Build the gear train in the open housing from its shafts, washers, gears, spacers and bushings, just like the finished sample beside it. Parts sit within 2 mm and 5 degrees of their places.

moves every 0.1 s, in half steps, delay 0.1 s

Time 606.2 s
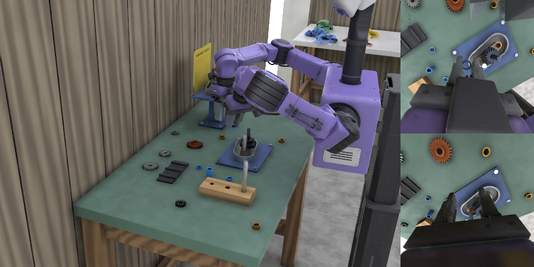C525 R526671653500600500569500572047e585622713 L535668627483592535590500543021e545599525

R465500523497450497500 L574522572497504497500
R464500522499450498500 L554518557497504497500
R464500522499450498500 L533514538
R462500523499450498500 L520508522
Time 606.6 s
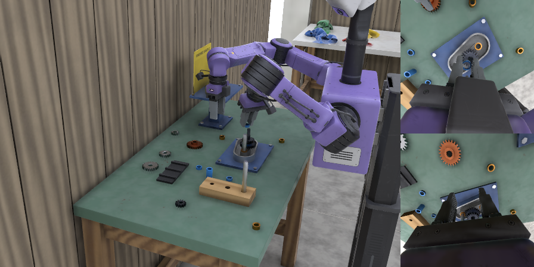C525 R520672657502600499546500589047e584621711 L547671639485593533591500541021e544594540

R462500523499450496500 L509504511
R463498525499450496500 L504502505500500500500
R463498525499450496500
R463498525500450497500 L500500500
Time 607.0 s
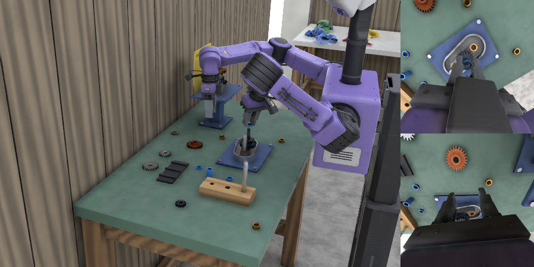C525 R514672661505600499520500598047e582619708 L549672641485593533591500541021e544593544

R463500525500450497500
R463500525500450497500
R462498526500450497500
R462498526500450497500
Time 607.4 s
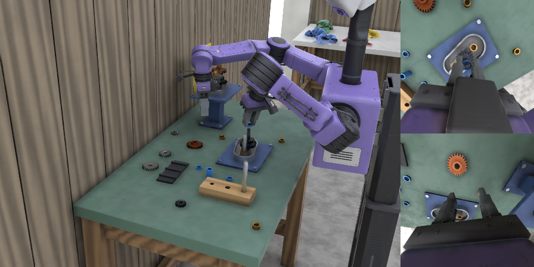C525 R508671665507600501491500600047e579618703 L549672641485593533591500541021e545593544

R462498526502450496500
R461498524502450496500
R462498526502450496500
R462498526502450496500
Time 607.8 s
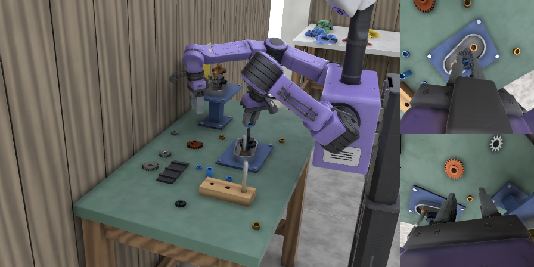C525 R501671669509600503464500593047e576617697 L549672641485593533591500541021e545593544

R463502525503450497500
R465504523503450497500
R466506522503450497500
R469508522503450497500
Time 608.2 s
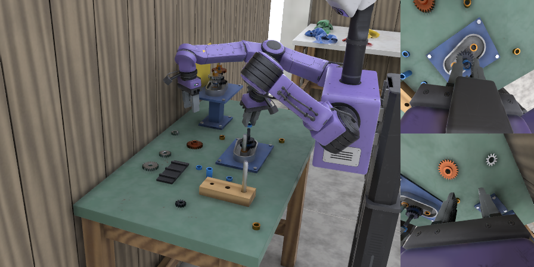C525 R495671673510599507439500579047e572618689 L549672641485593533591500541021e545593544

R472514520503450497500
R474518519504450499500
R477522516504450499500
R479524515504450499500
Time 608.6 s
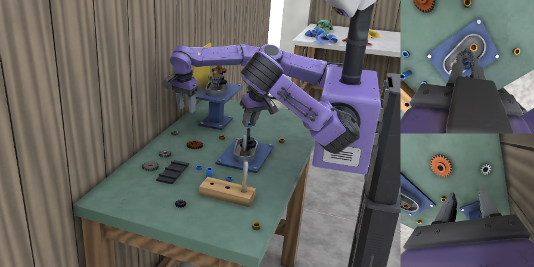C525 R491674676509599511419500559047e569621682 L549672641485593533591500541021e545593544

R480528514504450499500
R480530511504450499500
R483534511504450499500
R485534510504450499500
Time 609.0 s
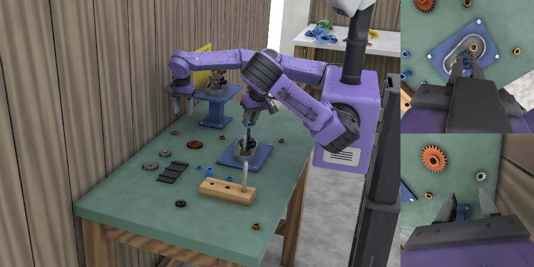C525 R487678679505599516406500534047e568625679 L549672641485593533591500541021e545593544

R485536510504450499500
R486536509504450499500
R486538509506450501500
R486536509506450501500
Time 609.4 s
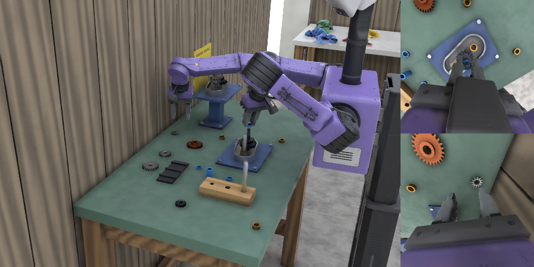C525 R485684680501598519400500506047e568628680 L549672641485593533591500541021e545593544

R485536507504450502500
R485534507504452502500
R485532507504454502500
R487530506504456502500
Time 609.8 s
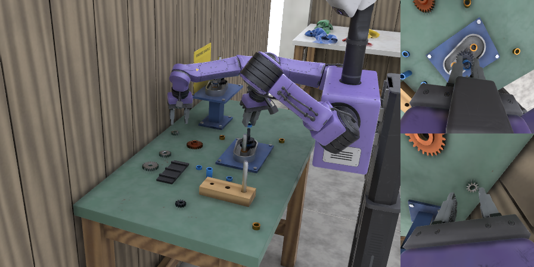C525 R483690681495598521403500477047e568629683 L549672641485593533591500541021e545593544

R488524504503462500500
R491520505503468500500
R495512504501480502500
hold
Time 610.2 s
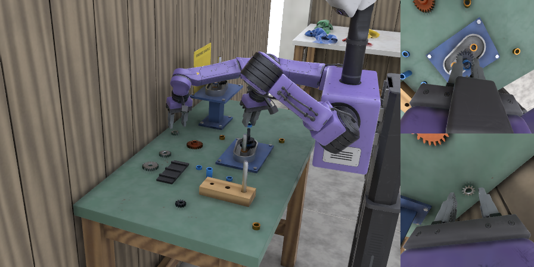C525 R481694682490597522410500457047e568631685 L549672641485593533591500541021e545593544

hold
hold
hold
R498508501 L500506500
R495518504 L500514500
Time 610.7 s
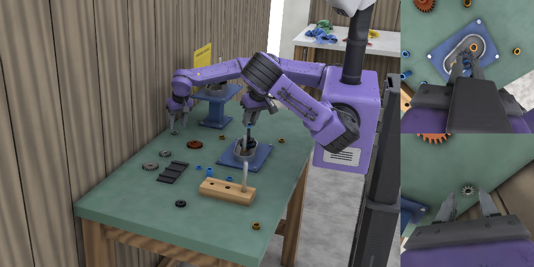C525 R481695682489597521411499455047e569631686 L549672641485593533591500541021e545593544

R495530507 L500524500
R494538508 L500528500
R494538508 L500536500e489514512
R496534508 L500542500e487516513
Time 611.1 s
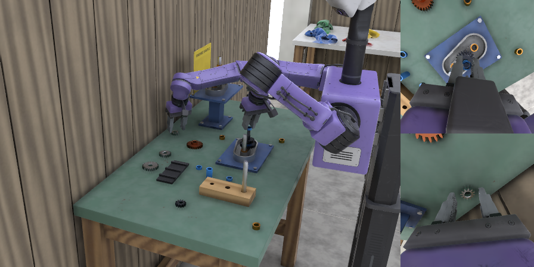C525 R480700683489597521411499455047e568634685 L549676641485593533591500541021e544594545

R498522504 L502544499e487518513
L502540499
L502530499
L500524500
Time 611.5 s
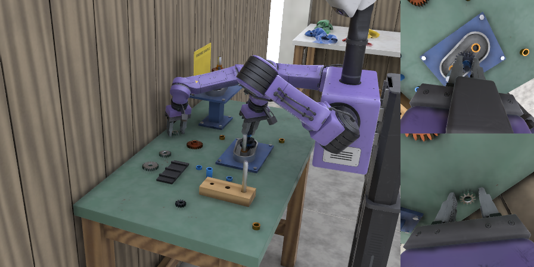C525 R479703684489597521411499455047e568637684 L549683641485593533591500541021e542596547

R500498500 L500514500
hold
hold
hold
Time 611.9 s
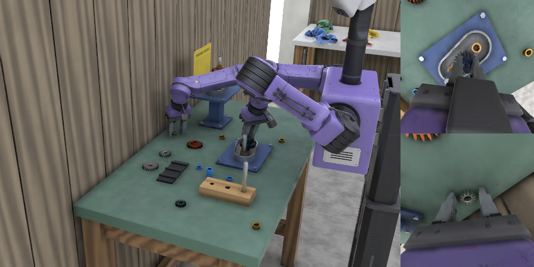C525 R479703684489597521411499455047e568637684 L549685641485593533591500541021e542597549

R500500500502500499482 L500500500500500500510
hold
hold
L500500500
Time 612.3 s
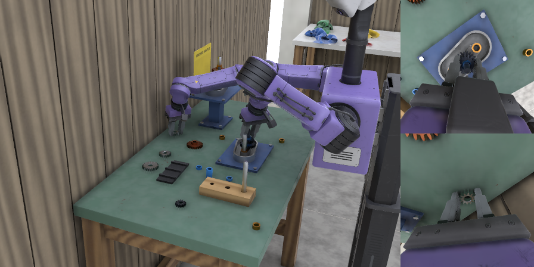C525 R479703684489597522411500455033e568637683 L549685641485593533591500541031e541597549

hold
R500500500500500500496
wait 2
R502486496 L500484500
R505470493 L500468500
R511450488500504500500 L500448500
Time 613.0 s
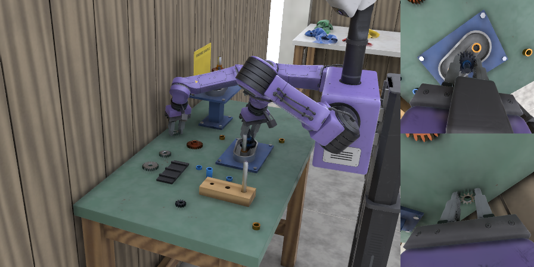C525 R479702684489597522411500455033e568637683 L549684641485593533591500541031e542597549

R522438482500510500500 L502440499e511484478
R531428475500518500500 L498432494501504502500e510488468
R540424470499524498500 L490432488501508502517e506496457
R551424461499528498500 L475438466500510500500
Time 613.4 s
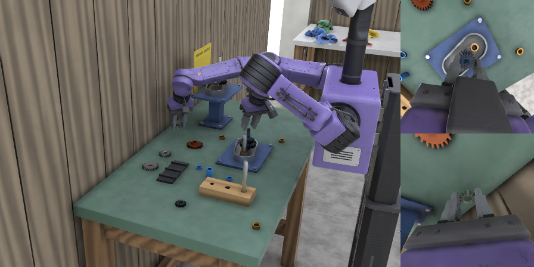C525 R483692681490597523408500460033e569630686 L549674640485593534592500540031e543594545

R560424454499530498500 L457450444496510498500
R572426446499534498500 L437470417492508496500
R583430437499536498500 L425488398489508496500e502540401
R594436429499538498500 L417508385486504496500e505548401
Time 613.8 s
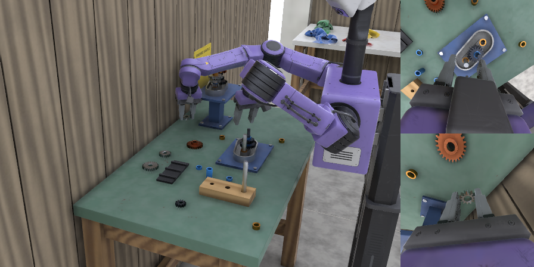C525 R492680674494597523403500477033e573619691 L542666631488594532594500535048e544596534

R603444421499538498500 L417524379482502494500e506550410
R611456415496538498500 L420536379482498494500e512546420
R614466412496538498500 L423544380481498492500e513544430
R616478408496538498500e514482514 L426550380481496492500e515544436
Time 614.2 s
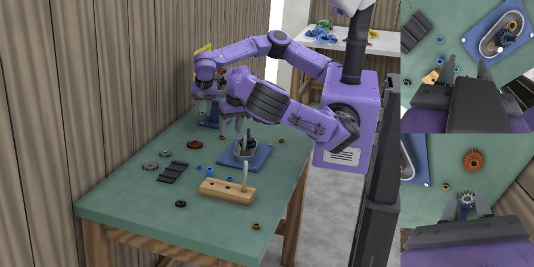C525 R509671661499597523400499498033e578610696 L528670612492597525594500534048e546604518

R614488405499538498500e507490505 L426554380479496494500e516542443
R613498401500538497500 L426556380481496495500e517542448
R608506402502536499500 L423554380482496497500e516542453
R601514405502532499500 L424554381483498495500
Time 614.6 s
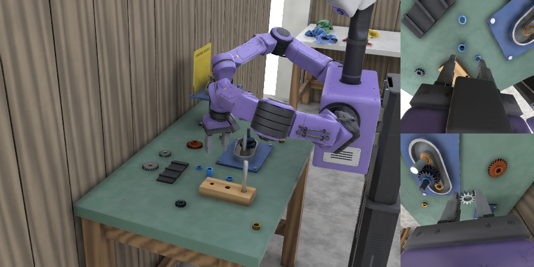C525 R527669646504597522402499519033e580607697 L516678593495599515594499535048e548611508

R591518413502528499500 L423554383483498495500
R573520428500522497500 L424552384486498496500
R554518446500518497500 L424552387486498496500
R533514465500512497500 L429548390487500497500e508532481
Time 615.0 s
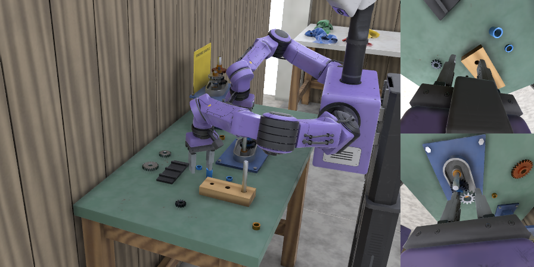C525 R542672632507597522406499534033e577609694 L504687573498600507593499536048e551617501

R521510478 L434544399489500496500e504528486
L443538415490500498500e501524492
R505502496500502500500 L453530430
L472520456
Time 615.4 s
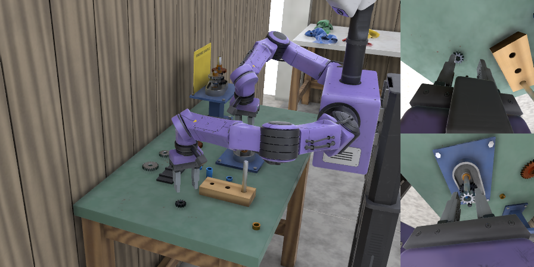C525 R545673628509597522407500538033e576610691 L493694557501600502593499536048e552622499

hold
L495502494498502501500
hold
hold
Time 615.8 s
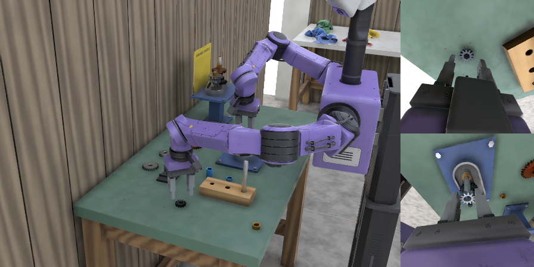C525 R545674628509597522408500538033e576610691 L491695553500600500593500536048e552623498

hold
R500508500 L501508502
R501516502 L501518502
R501524502 L501530502
R500530500 L500538500
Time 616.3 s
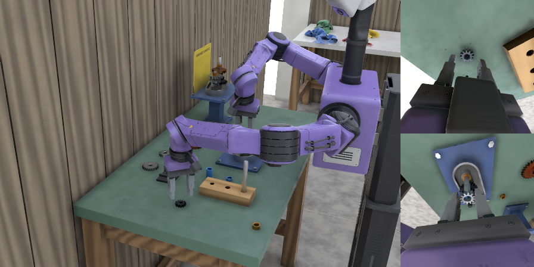C525 R545674628509597522408500538033e576611691 L491696553500600500593500536048e551623498

R499542498 L499540498
R499554498 L500536500
R499560498 L500522500
R500560497
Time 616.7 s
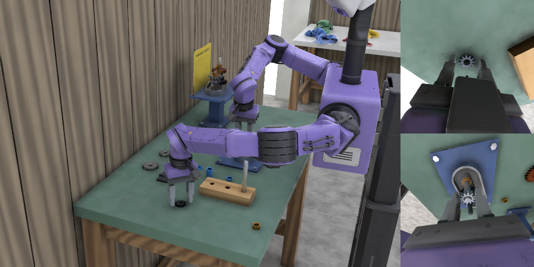C525 R545681628510597522408500538033e574614691 L490703553500600500593500536048e550624499

R500548497
R502536499 L500500500
R501526502 L500500500
R501522502
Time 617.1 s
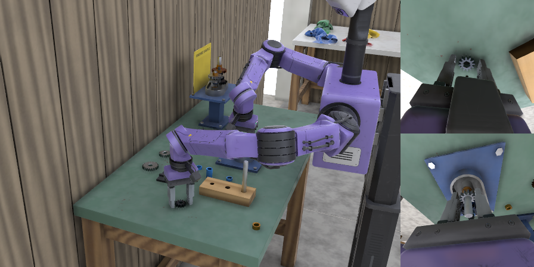C525 R545689628509597522408500538033e573619691 L491704553500600500593500536048e550625499

hold
R501506502
hold
R501500502
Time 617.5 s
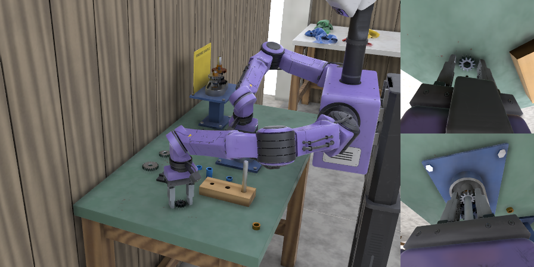C525 R545692628509597522408500538033e572620691 L490704553500600500593500536048e550625499

hold
hold
R500500500502500499510 L500500500500500500482
hold
R500500500
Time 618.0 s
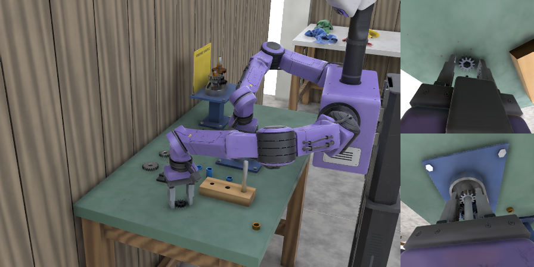C525 R545692628509597522408500538043e572620691 L490704553500600500593500536044e550625499

hold
hold
L500500500500500500495
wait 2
R500484500 L500484500
R500466500 L503466503
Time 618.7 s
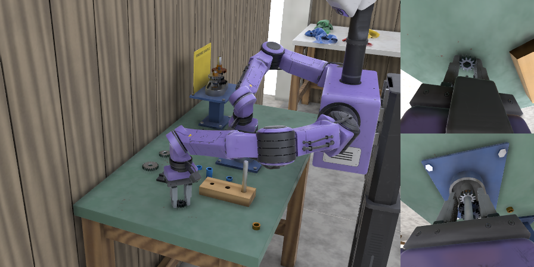C525 R545692628510597523408500538043e572620691 L490704553500600500593500536033e550625499

R500440500 L512440518500502500500
R501422502 L527424540500506500500e506478501
R501418502 L547420567500510500500e502474506
R500422503 L565428589503512500500
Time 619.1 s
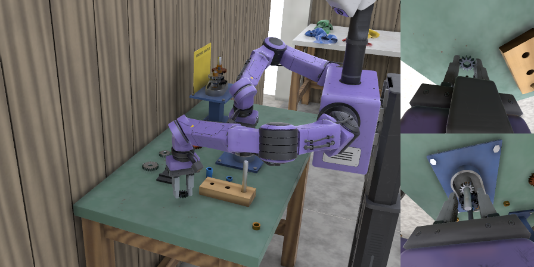C525 R545683628510597523408500538043e573616691 L493695557500600500594500534033e551622499

R492432509497504503500 L576440603503516500500
R482440520494506502493 L583450608506518501500
R464456535491508505500 L585456611506520501500
R442474549488508504500 L589460613506520501500e482464541
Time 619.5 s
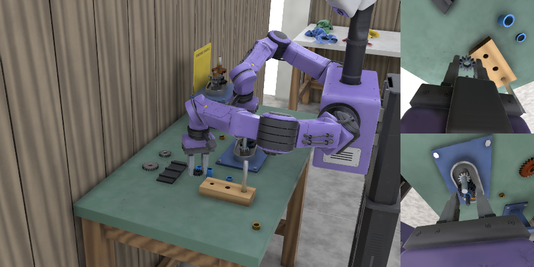C525 R544671630509597521408500540036e576610692 L505685573499600502597500526033e550617502

R421500564487510506500 L588462614504522499500e476464550
R403520577485512507500 L588464614504524499500e474462560
R394540581484512508500 L583466618504524499500e471458572
R391548581485510510500 L582468619503524500500e473456584
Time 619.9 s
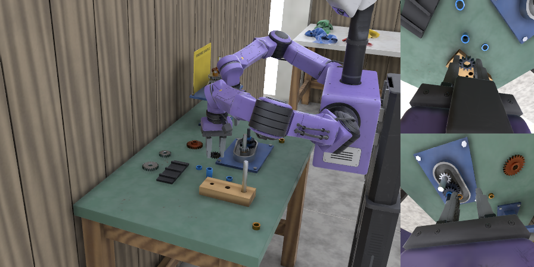C525 R531671640507599513411501545036e579611698 L519679591499600504599500513033e547611509

R392556580485510510500 L578468622502524499500e473456597
R395558577485508510500 L577468623502522499500e478458606
R408552567488508510500 L575470624499522498500e481460613
R426544555491506508500 L575476624499520498500e488466621
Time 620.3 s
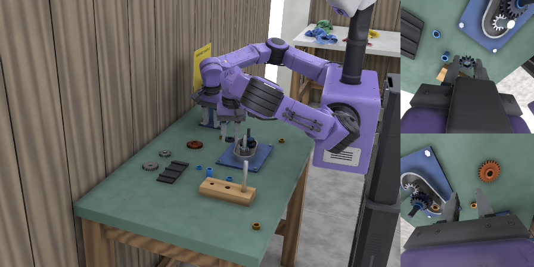C525 R513680653503600503413501550036e578619702 L532673611500600505600500500033e543603524

R454528532 L577484623497518500500e494472629
R477514516 L576492619497516500500e501478628
L566504601496512501500e502488614
L552512576496510501500
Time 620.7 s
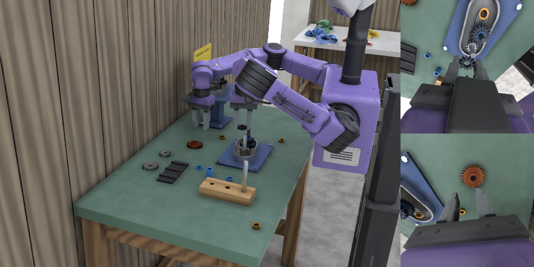C525 R505685659501600500414501552036e577624702 L544671631500600502600500490033e541598545

L532516549
L518512529
L509506514
L502502506500500500500
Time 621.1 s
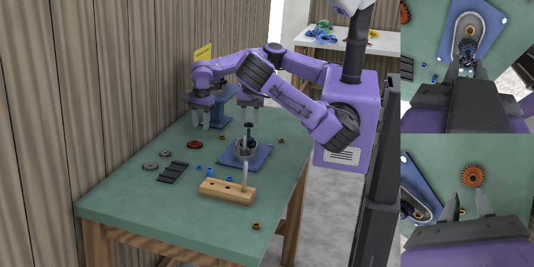C525 R505685659500600500414500552036e577624702 L550673639500600500599500487033e542597557

hold
hold
L500500500
hold
L502504499
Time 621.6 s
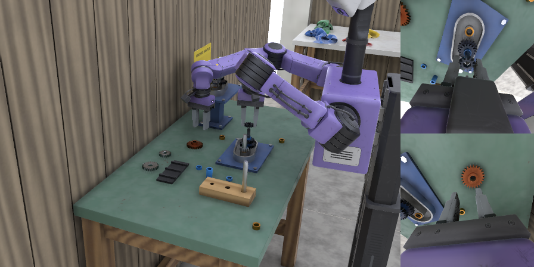C525 R505685659500600500414500552036e577624702 L550673639500600500599500487033e542597559

L502512499500502500500
L502524499
L500534500
L500540500
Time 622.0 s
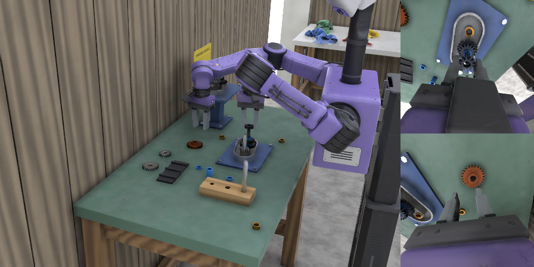C525 R505684659500600500414500552036e577624702 L550675639500600500599500486033e542598559

L500540500
L502538499e489520506
L502532499
L502524499
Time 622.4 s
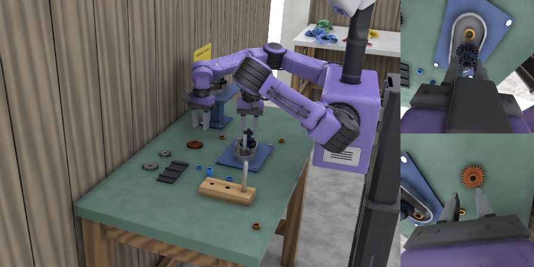C525 R505685659500600500414500552036e577624702 L550682639500600500599500486033e540600560

L500512500
hold
hold
L500500500500500500510
hold
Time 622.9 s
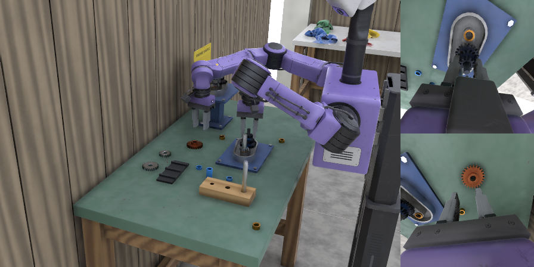C525 R505684659500600500414500552036e577624702 L550684639500600500599500486033e540602561

hold
L500500500
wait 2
R507504502498502501500 L500484500
R514508504497502503500 L500468500
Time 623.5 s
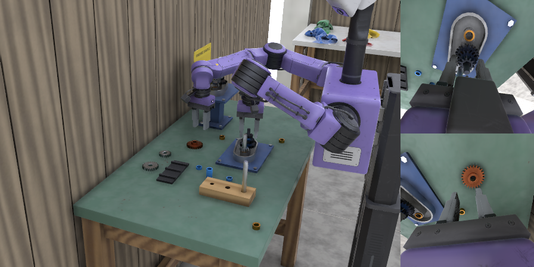C525 R505684659500600500414500552036e577624702 L550684639500600500599500486043e540602561

R525512508495502504500 L500450500
R532516510495500504500 L500438500
R537520511494498502500 L493428488500498500500e511476473
R539522510496496501500 L480422472500496500518
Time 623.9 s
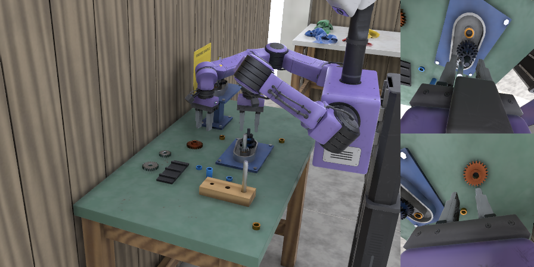C525 R509687660498600498415500552036e579625706 L550676639500600500599500486043e541599559

R540524508496492501500 L453426455499494498500
R541526506497488503500 L427432446499494498500
R539526504498484501500 L402446440497492500500
R538524503498478501500 L385456441498490501500e495508443
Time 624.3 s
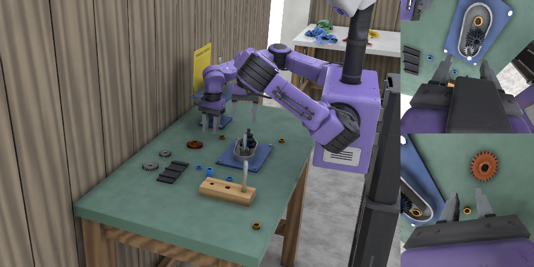C525 R516691661497600496412500548036e584627713 L542664632500600500599500489061e543595551

R535522495499474498500 L375468442498488501500e491518451
R533520486502470499500 L368476442500486500500e488524460
R525518474503466497500 L365484445500486500500e487524472
R519514464504462499500 L363488446500488500500e486524483
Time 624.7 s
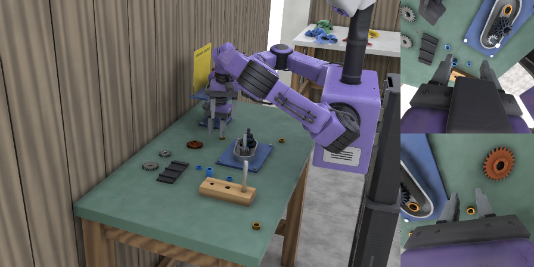C525 R521694660498600495406500535036e586628716 L522659623501600500600499496061e542597542

R512508449504460499500 L366492449498488501500e487524493
R508504437504460499500 L370494451498490501500e486526501
R501500419504462499500 L388496457500490503500
R498498409502466499500 L410498465
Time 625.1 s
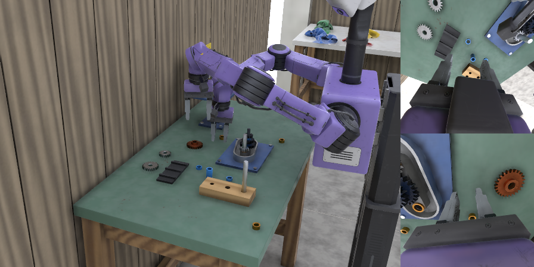C525 R524696652499600498401500513036e583628713 L500657615501600499600499502061e539601541

R496498397500472500500e455506436 L444500479501496502500
R497498392494480499500
R497498389490492500500
R496498387484506500500 L498498501
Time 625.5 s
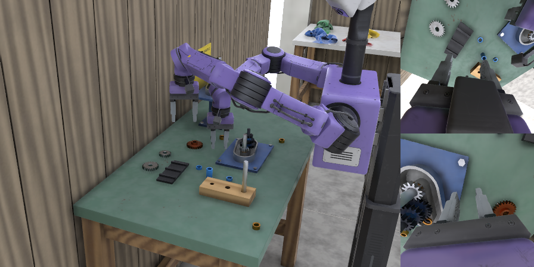C525 R523696635500600497400500498036e576628703 L491657611501600500600499505061e538604542

R497498394480522501500
R502498401478534502500
R511498406484542503500
R521498408491546502500 L501500502
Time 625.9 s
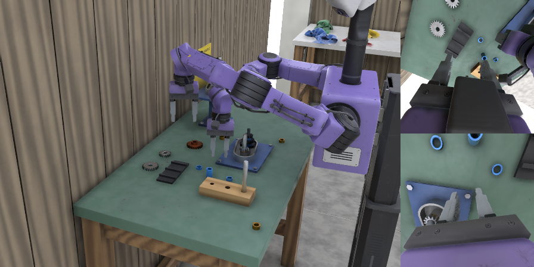C525 R523695618499599487400500510036e571632694 L490657611500600500600500505061e538604542

R528498410503548500500
R530500414510548497500
R528500420516542495500
R524502431518538493500
